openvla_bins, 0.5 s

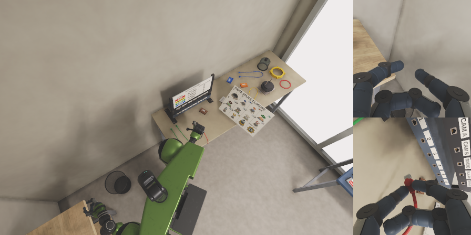R 162 61 1706, -3 -41 91, 7 -91 -41, 0, tips 0 -14 147, 12 8 143, -12 -22 97. L -587 576 1250, -86 -6 51, 17 -97 17, 0, tips 0 13 145, 12 -21 147, -12 21 97. Base. Camera 2552, -5 -44 -89

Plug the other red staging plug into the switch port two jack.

163 142 127 119 158 233 1 128 128 128 128 128 128 128 128 128 128 128 128 128 128 128 0 128 128 128 128 128 128 128 128 128 128 128 128
